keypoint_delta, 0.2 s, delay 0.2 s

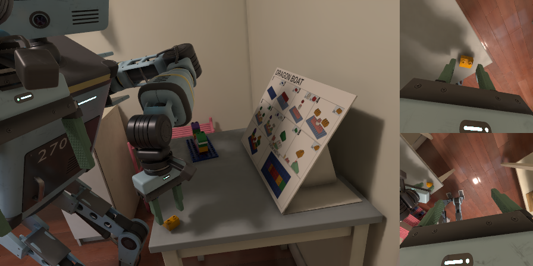R -201 141 238, 0 100 0, -32 0 -95, 110. L -128 380 452, -1 100 0, -74 0 -67, 48. Base. Camera 423, -6 39 92, 99 15 0

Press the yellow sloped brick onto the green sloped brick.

R500500500 L500524500501500499500500500 B500500500
